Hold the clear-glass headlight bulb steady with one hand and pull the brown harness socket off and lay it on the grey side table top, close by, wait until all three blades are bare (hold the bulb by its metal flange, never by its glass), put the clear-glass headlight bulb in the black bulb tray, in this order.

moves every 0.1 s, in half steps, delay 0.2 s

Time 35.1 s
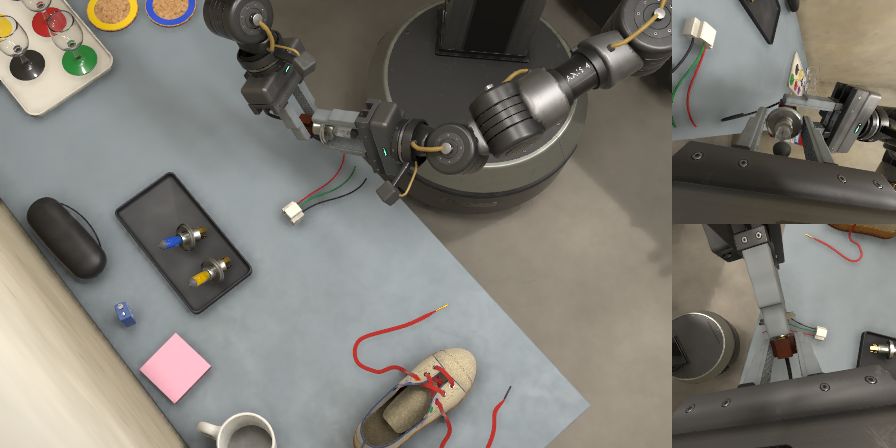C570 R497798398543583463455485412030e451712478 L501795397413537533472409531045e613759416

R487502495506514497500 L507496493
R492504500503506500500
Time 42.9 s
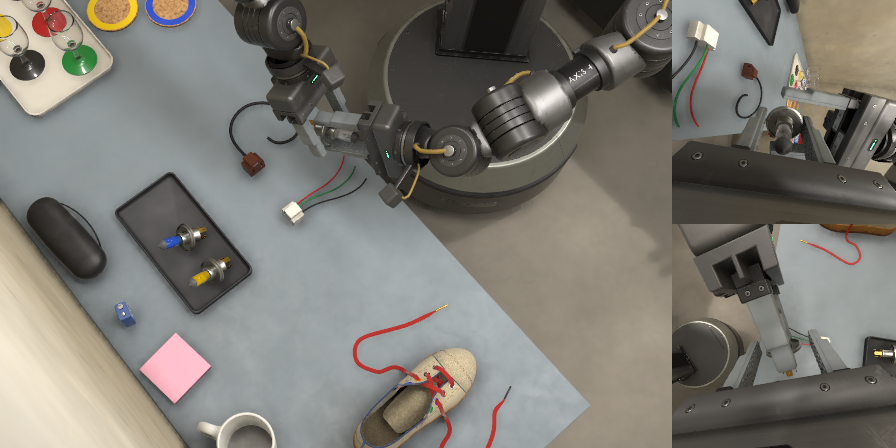C570 R506796394538585464450486415064e457706470 L502795396413537533473409531045e613759415

hold
hold
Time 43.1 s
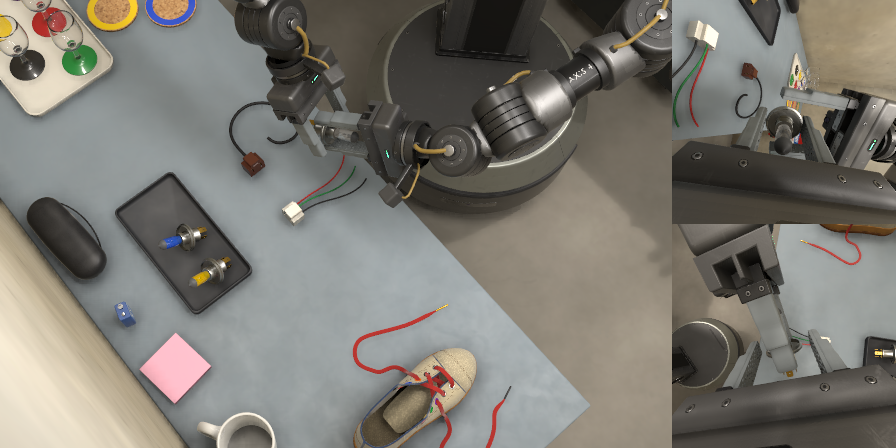C570 R506796394538585464450486415064e457706470 L502795396413537533473409531045e613759415

hold
hold
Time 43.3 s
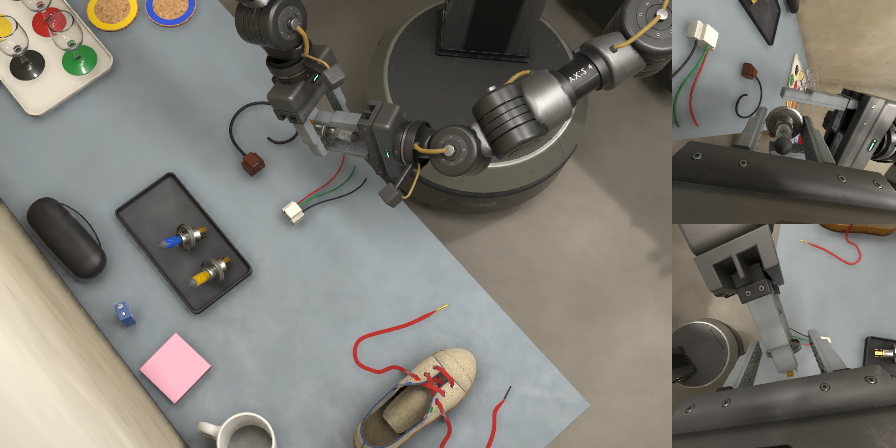C570 R506796394538585464450486415057e457706470 L502795396413537533473409531045e613759415

hold
hold
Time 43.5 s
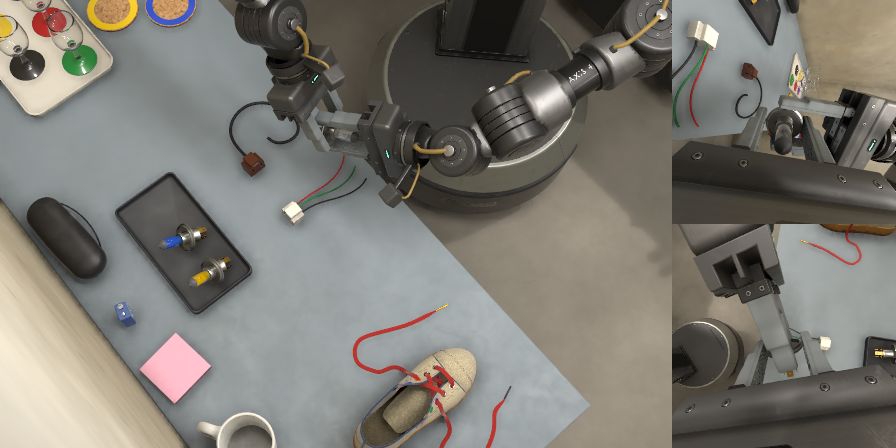C570 R506796394538585464450486415044e457706470 L502795396413537533473409531045e613759415

hold
L500500500500500500521
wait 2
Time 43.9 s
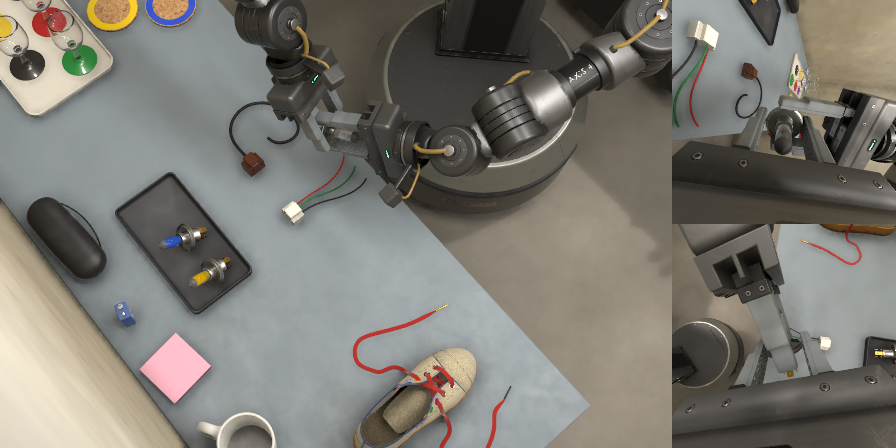C570 R506796394538585464450486415044e457706470 L502795396413537533473409531045e613759415

L501498501
L507496499
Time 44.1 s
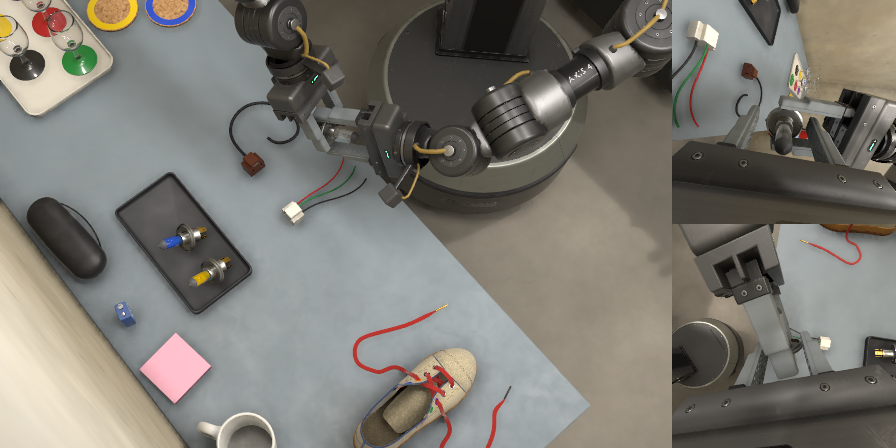C570 R506796394538585464450486415044e457706470 L502795396413537533473409531066e613759416

L519492493
R499500501 L539484485500500500540
